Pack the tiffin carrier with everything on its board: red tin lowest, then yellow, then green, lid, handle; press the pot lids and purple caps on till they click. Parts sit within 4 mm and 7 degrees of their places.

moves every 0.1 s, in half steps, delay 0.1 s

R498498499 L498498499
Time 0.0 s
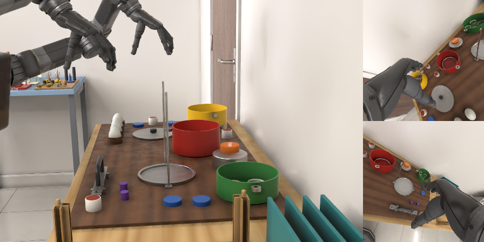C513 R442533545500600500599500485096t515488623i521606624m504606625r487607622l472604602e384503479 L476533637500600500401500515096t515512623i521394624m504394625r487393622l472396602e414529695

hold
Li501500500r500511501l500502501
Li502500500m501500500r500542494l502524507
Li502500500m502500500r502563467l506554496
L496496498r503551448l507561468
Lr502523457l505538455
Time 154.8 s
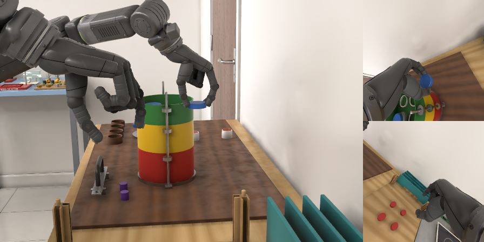C513 R478537405525597506594474524028t515517624i515577626m507544574r490540566l478539559e393529344 L509553522500600500406499466036t515478624i524428625m506427625r490458556l478458551e420516558

hold
B500505497
B499514492
B499525487
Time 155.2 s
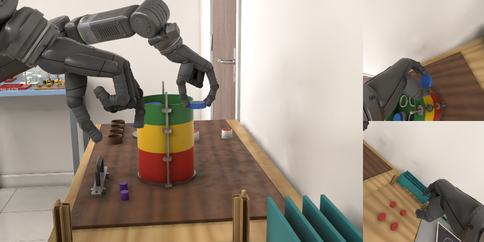C513 R477537405525597507594474523028t515517624i515577626m507544574r490540566l478539559e391528346 L509552522500600500406500467036t515478624i524428625m506427625r490458556l478458551e421516560

B499534482
B499543477
B499550473
B499556470
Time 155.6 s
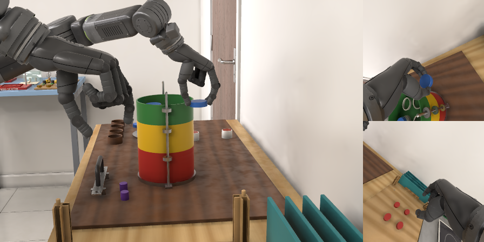C513 R471537414525597505595474518028t515517624i515577626m507544574r490540566l478539559e382528361 L510553529500600500404500472036t515478624i524428625m506427625r490458556l478458551e425516573

B499561467
B499565465
B499567463
B500568463
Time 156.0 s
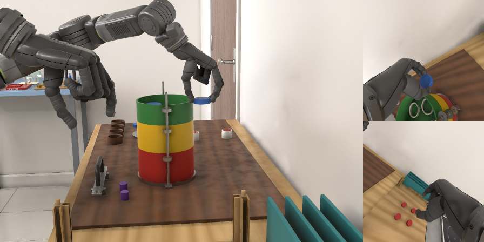C513 R463537428526597502596474508028t515517624i515577626m507544574r490540566l478539559e367528385 L513553538500600500402500482036t515478624i524428625m506427625r490458556l478458551e433516591

B500567464
B499564465
B499560467
B499555470
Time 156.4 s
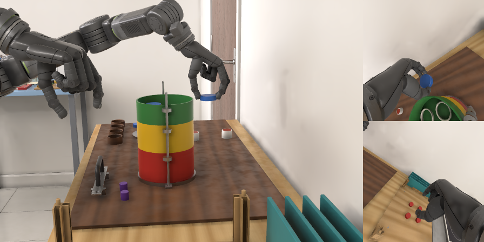C513 R455537445526597499597474496028t515517624i515577626m507544574r490540566l478539559e356529411 L518553549499600500400499495036t515478624i524428625m506427625r490458556l478458551e444516608

B499548474
B499541478
B499532482
B499523488
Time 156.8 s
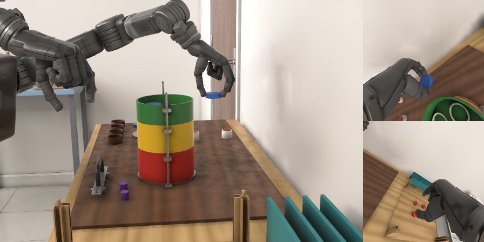C513 R452537456526597497596474490028t515517624i515577626m507544574r490540566l478539559e350529428 L522553555499600500400500501036t515478624i524428625m506427625r490458556l478458551e451516619

B500513493
hold
hold
hold
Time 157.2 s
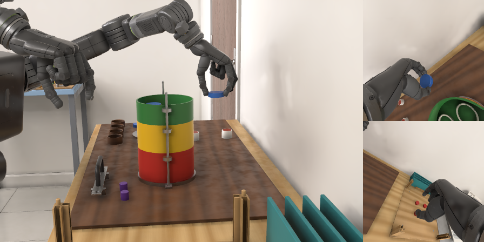C513 R451537458525597497596474488028t515517624i515577626m507544574r490540566l478539559e349529431 L523553556499600500400499503036t515478624i524428625m506427625r490458556l478458551e453516621

hold
hold
hold
hold
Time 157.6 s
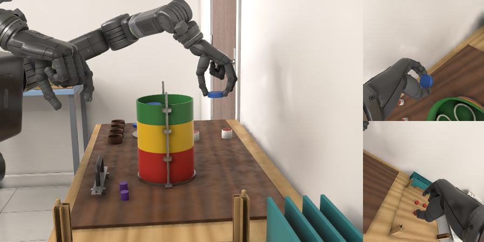C513 R450537458526597497596474488028t515517624i515577626m507544574r490540566l478539559e349529431 L523553555500600500400500503036t515478624i524428625m506427625r490458556l478458551e453516621

hold
hold
hold
L501506519
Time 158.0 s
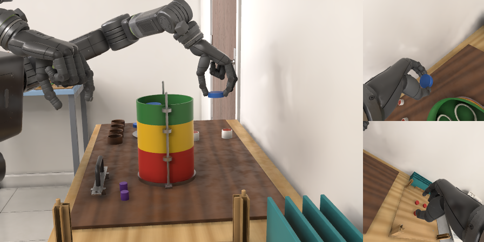C513 R451537457526597497596474488028t515517624i515577626m507544574r490540566l478539559e349529431 L523553555500600500400500503036t515478624i524428625m506427625r490458556l478458551e453516621

L506514539500498500500
L511526569m500509497r500499500
L514536589500498500500
L516542599500496500500e492520575
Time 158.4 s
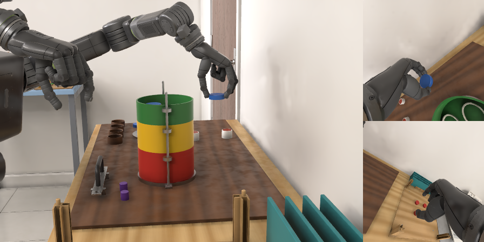C513 R451537457526597497596474488028t515517624i515577626m507544574r490540566l478539559e349529431 L524557564500600500400500502036t515478624i524428625m506427625r490458556l478458551e453520631

L517544601502496501500
L518540600502496501500
L517542601
L515542601500496500500
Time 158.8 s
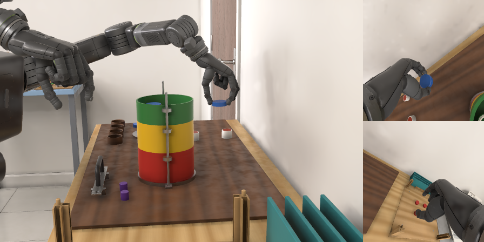C513 R451537458526597497596474488028t515517624i515577626m507544574r490540566l478539559e349529431 L529567587499600501400499499036t515478624i524428625m507427625r490457556l478458551e451525646

L515542601500496500500e485524555
L518542600502496501500e480522551
L518542600502496501500e480522546
L516544599
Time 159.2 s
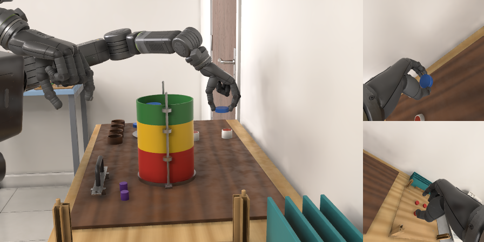C513 R451537458526597497596474488028t515517624i515577626m507544574r490540566l478539559e349528431 L532575605499600501400499497036t515478624i524428625m507427625r490457556l478458551e447530657

L518542600500496500500
L518542600500496500500
L516542599503496499500
L515542596503496499500
